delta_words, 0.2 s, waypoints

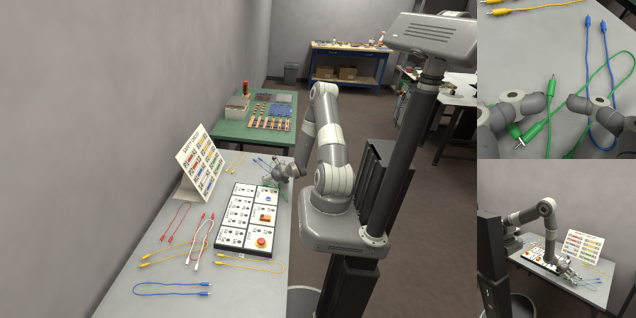R 203 940 1393, -40 61 69, 79 -15 60, 22, tips 0 -24 158, 30 125 157, 0 21 160, -30 125 157. Base. Camera 1844, 1 51 86, 100 -2 0

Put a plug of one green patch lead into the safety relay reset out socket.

R left 9 down 18 away 10 ccw 2 tipright 1 close 1t500500500i500500500m500500500r500500500
